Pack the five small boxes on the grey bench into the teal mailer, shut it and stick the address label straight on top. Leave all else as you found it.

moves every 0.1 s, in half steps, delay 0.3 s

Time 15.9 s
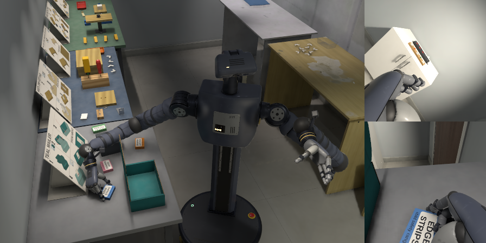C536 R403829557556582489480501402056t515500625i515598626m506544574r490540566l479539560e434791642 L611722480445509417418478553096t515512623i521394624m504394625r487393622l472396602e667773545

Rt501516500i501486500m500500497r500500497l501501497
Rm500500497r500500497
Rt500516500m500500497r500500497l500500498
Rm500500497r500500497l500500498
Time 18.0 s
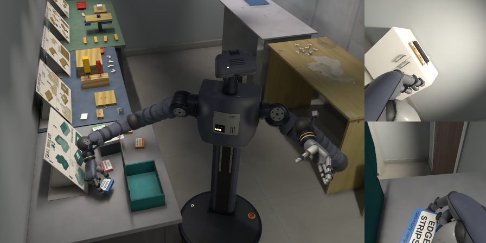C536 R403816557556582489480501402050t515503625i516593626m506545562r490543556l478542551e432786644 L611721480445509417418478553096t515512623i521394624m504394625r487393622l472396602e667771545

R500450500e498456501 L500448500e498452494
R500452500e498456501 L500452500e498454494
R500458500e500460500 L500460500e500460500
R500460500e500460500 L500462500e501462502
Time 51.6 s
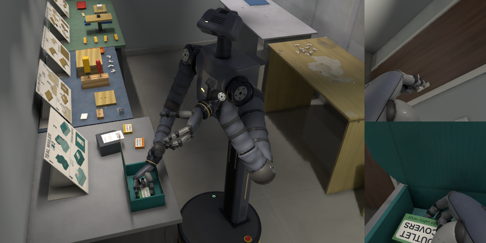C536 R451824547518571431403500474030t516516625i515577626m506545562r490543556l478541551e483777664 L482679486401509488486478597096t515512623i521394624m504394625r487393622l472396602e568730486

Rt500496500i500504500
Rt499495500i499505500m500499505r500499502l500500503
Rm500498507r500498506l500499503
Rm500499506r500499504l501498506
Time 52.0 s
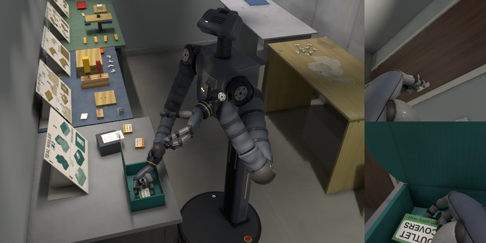C536 R451824547518571431403500474035t516513625i516580626m506545562r490543556l478541551e483777664 L482679486401509488486478597096t515512623i521394624m504394625r487393622l472396602e568730486

Rm500500504
Rm500500506r500500502l500500503
Rm500500505l500500502
Rt500501500r500500502l500500502
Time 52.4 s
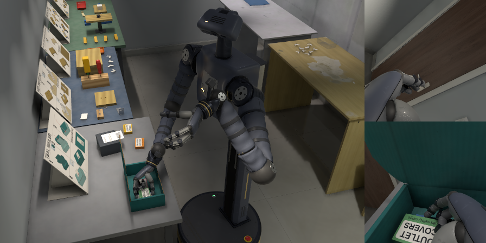C536 R451824547518571431403500474041t515508625i515584626m506543569r490541561l479539557e483777664 L482679486401509488486478597096t515512623i521394624m504394625r487393622l472396602e568730486

Rr500500502
Rr500500502
R500496500r500500502
R500478500
R503458501r500499501
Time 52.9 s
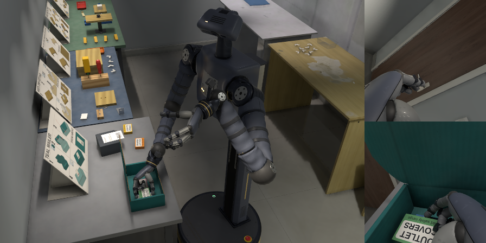C536 R451824547518571431403500474040t515509625i515584626m506543574r490541564l478539559e483777664 L482679486401509488486478597096t515512623i521394624m504394625r487393622l472396602e568730486

R509438508498500505500r500499501
R518430517494500513500t500497500i500503500e505500532
R521448542490500514500
R517470568489502510500
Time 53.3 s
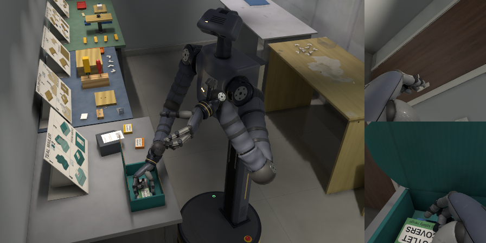C536 R451817547518571431403499474040t515509625i515584626m506543574r490541565l478539559e482777667 L482679486401509488486478597096t515512623i521394624m504394625r487393622l472396602e568730486

R508484590491502503500
R499488602495502498500
R492492606497504492500e501464601
R488494606497504491500e494454599
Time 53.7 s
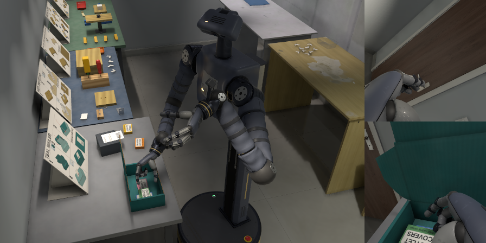C536 R455807558511567427404489475044t515506625i515587626m506543574r490540566l478539559e487776682 L482679486401509488486478597096t515512623i521394624m504394625r487393622l472396602e568730486

R483496603499502492500
R478498603502502493500
R474500602502502495500
R470502603503502497500
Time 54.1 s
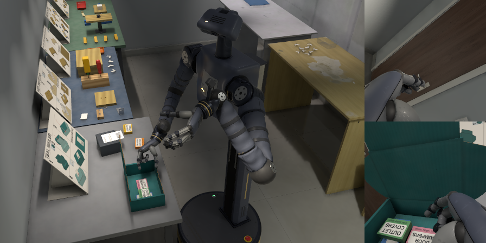C536 R453805581513565425403493478044t515506625i515587626m506543574r490540566l478539559e487767704 L482679486401509488486478597096t515512623i521394624m504394625r487393622l472396602e568730486

R467502602504502499500
R467504600506502498500e495428561
R466506598506502498500e495428554
R462506600506502500500e501434546
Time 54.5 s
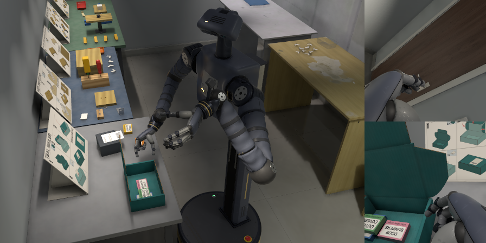C536 R447805604513566426402497480044t515506625i515587626m506543574r490540566l478539559e487752721 L482679486401509488486478597096t515512623i521394624m504394625r487393622l472396602e568730486

R462506598506502500500e507440540
R462508598506502500500e509446533
R462508598506502500500
R462508598507502502500
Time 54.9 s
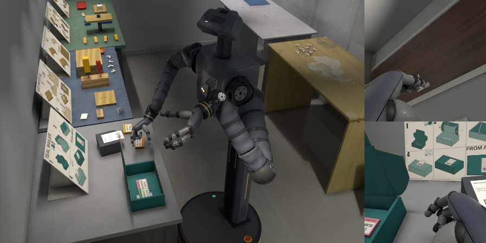C536 R439806626513569429402499481044t515506625i515587626m506543574r490540566l478539559e488737732 L482679486401509488486478597096t515512623i521394624m504394625r487393622l472396602e568730486

R460508598507502502500
R460508598507500502500
R462506598506500500500
R462506598506502500500
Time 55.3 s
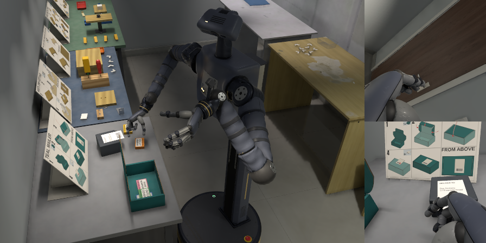C536 R431808648512573433402499482044t515506625i515587626m506543574r490540566l478539559e490728737 L482679486401509488486478597096t515512623i521394624m504394625r487393622l472396602e568730486

R459508596507502502500e504486505
R461508596507502502500e503492503
R463508595506502500500e494494500
R465506590506502500500e491496499
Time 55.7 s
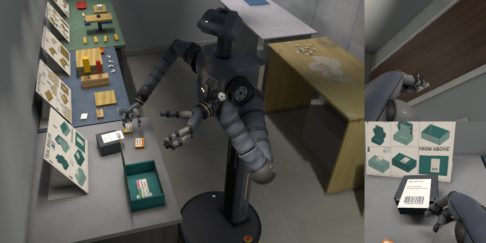C536 R421810673511577437401499483044t515506625i515587626m506543574r490540566l478539559e491722739 L482679486401509488486478597096t515512623i521394624m504394625r487393622l472396602e568730486

R471504569
R480504547504500501500
R491502522
hold
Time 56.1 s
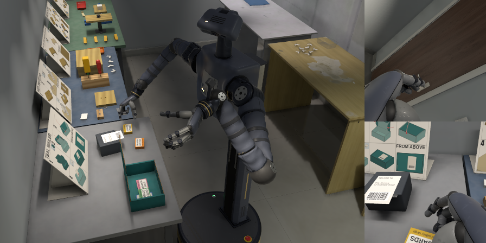C536 R414811692510579439401500484044t515506625i515587626m506543574r490540566l478539559e490721739 L482679486401509488486478597096t515512623i521394624m504394625r487393622l472396602e568730486

R500500500
hold
R501502497
R502514489504502501500
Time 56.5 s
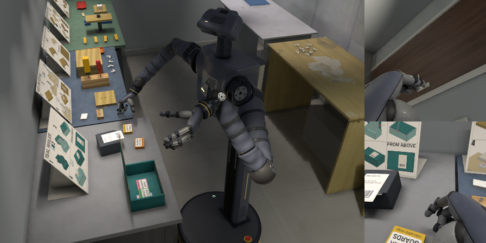C536 R413812695510580441401500484044t515506625i515587626m506543574r490540566l478539559e489721739 L482679486401509488486478597096t515512623i521394624m504394625r487393622l472396602e568730486

R504528480509502501500
R505540471511500502500
R505548466513500502500
R505548471511500502500
R504542480507500502500
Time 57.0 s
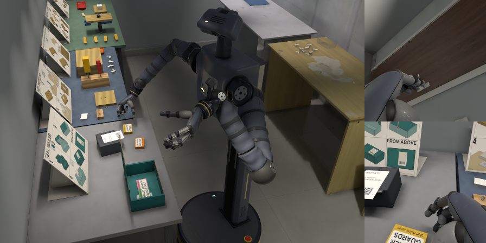C536 R413816692509582444401500485044t515506625i515587626m506543574r490540566l478539559e488724737 L482679486401509488486478597096t515512623i521394624m504394625r487393622l472396602e568730486

R504536486504500501500
R501528491
R501516496
hold
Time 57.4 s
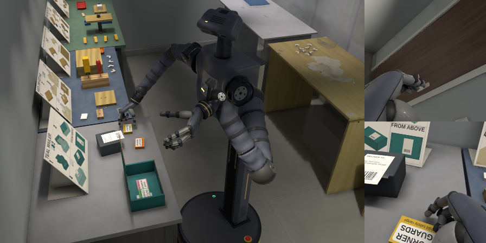C536 R414826687508586450401500484044t515506625i515587626m506543574r490540566l478539559e487731734 L482679486401509488486478597096t515512623i521394624m504394625r487393622l472396602e568730486

hold
Rt500503500i500498500
Rt500510500i500490500
Rt500510500i500490500
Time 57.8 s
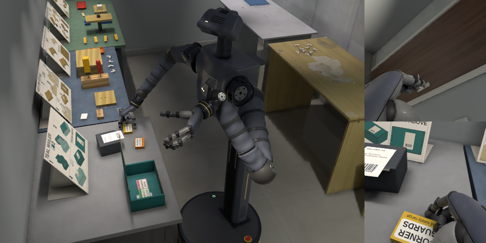C536 R414829686508587451401500484044t515506625i515587626m506543574r490540566l478539559e486732734 L482679486401509488486478597096t515512623i521394624m504394625r487393622l472396602e568730486

Rt500510500i500489500
Rt499508500i500495500
Rt499500499i500496499
Rt500507499i501490498m500500498r500500498l501500499
Rt500513498i501483497m500500497r500500497l501500497
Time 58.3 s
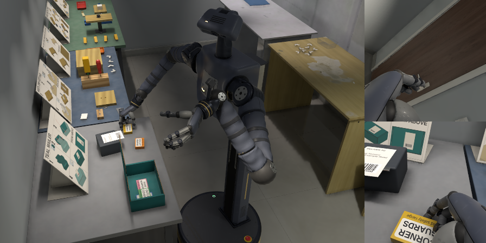C536 R414829686508587450401500484031t516514625i515578626m506543574r490540566l478539559e486732734 L482679486401509488486478597096t515512623i521394624m504394625r487393622l472396602e568730486

Rt501517498i502484497m500500497
Rt501520497i502483497m500500497r500500497l501500497
Rm500500497r500500497
Rm500500497l500500498
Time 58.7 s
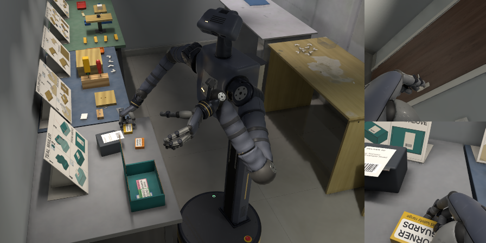C536 R414829686508586450401500484031t516514624i515575625m506544572r490540563l479539557e486732734 L482679486401509488486478597096t515512623i521394624m504394625r487393622l472396602e568730486

Rt500518497m500500497r500500497l500500498
R500496500
R500478500m500500497r500501497l500501498
R505458496498500501500
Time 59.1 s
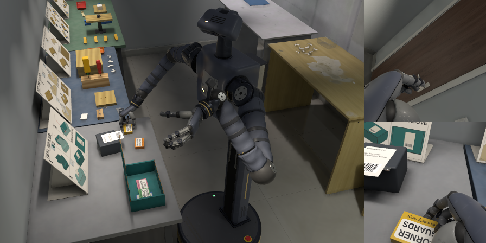C536 R414829686508587450401500484030t516514624i515575625m506544568r490540560l479540554e486732734 L482679486401509488486478597096t515512623i521394624m504394625r487393622l472396602e568730486

R524446479494498502500t502518497m500500497l500501498
R547446459488494502500m500501498r499501499
R565460444484492501500
R575478434481492500500
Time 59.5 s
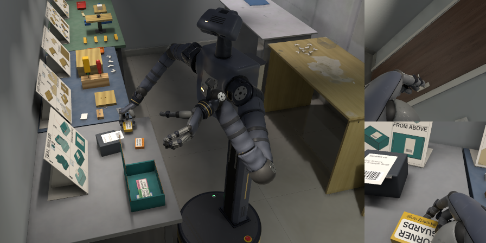C536 R418820682508585448401499483030t515515624i515576625m506544564r490541557l479541552e488726737 L482679486401509488486478597096t515512623i521394624m504394625r487393622l472396602e568730486

R578488431479490501500i501482496m500501499r500501499l500501499
R578488431480490503500
R577488429480492503500e568538494
R577488429480492503500e566542488
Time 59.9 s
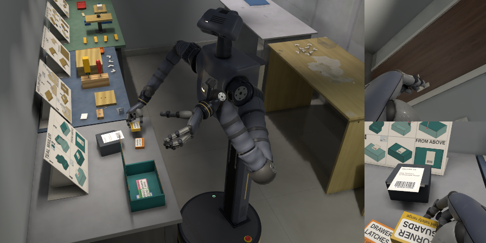C536 R432815670511578439403496478030t516515624i515576625m506545563r490542557l478541551e499727739 L482679486401509488486478597096t515512623i521394624m504394625r487393622l472396602e568730486

R574488426480492505500
R570486421481494506500
R562484415482496508500
R554484412485498512500
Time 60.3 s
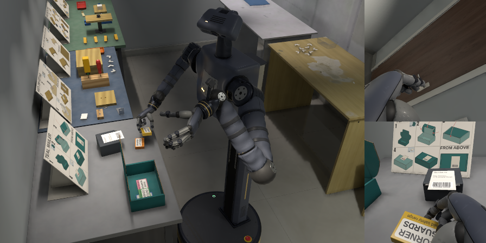C536 R449812653512569429404489473031t516515624i514576625m506545563r490542556l478542551e513735737 L482679486401509488486478597096t515512623i521394624m504394625r487393622l472396602e568730486

R544482407489502517500
R531480400490508520500t500518497i503482497r500501500
R514478398493514523500
R499480397498516524500
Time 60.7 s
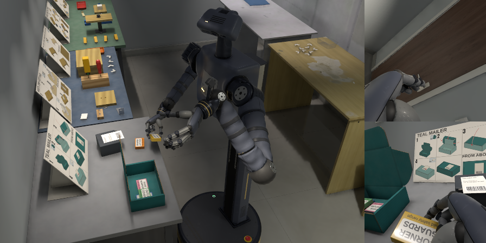C536 R460808633507562422406477474031t516515624i514576625m506545563r490542556l478542551e526747729 L482679486401509488486478597096t515512623i521394624m504394625r487393622l472396602e568730486

R486482397504514518500
R477486396510512509500
R469492397515508499500e429556448
R463496398518504490500e380550459
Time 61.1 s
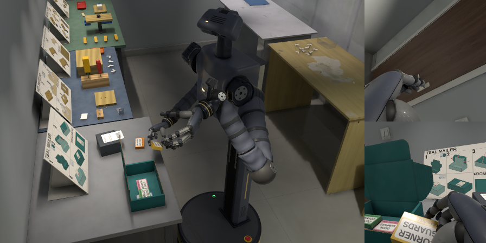C536 R459803607487561422409461485031t515515624i515576625m506545563r490543556l478542551e537763710 L483679486401509488486478597096t515512623i521394624m504394625r487393622l472396602e568730486

R461502405521502480500e354540457
R462506414524498473500e354530444
R465508423526496470500e370518435
R468508433524494471500
